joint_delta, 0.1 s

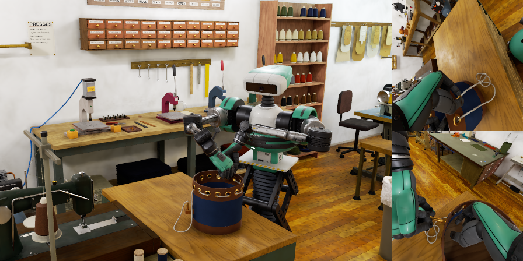R joints 92 15 -83 61 118 -90 -38, 478 9 1048, -36 -20 -91, -8 98 -18, 8, tips 15 30 125, 15 64 126, 6 43 75, -10 40 66, -21 39 60. L joints 97 34 -88 123 69 -75 0, 398 1 1037, 38 35 -85, -16 94 32, 0, tips 16 -37 124, 16 -56 126, 7 -45 63, -10 -43 56, -22 -42 51. Torso joints 298. Base. Camera 2010 835 1708, -81 -52 -25, -54 84 2

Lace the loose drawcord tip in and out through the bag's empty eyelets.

R502491495492494495505499t500500500i501500499m500500500r500500501l500500500 L501500496506488506479501t501491497i502511496m500500500r500500500l501501501 B500500500
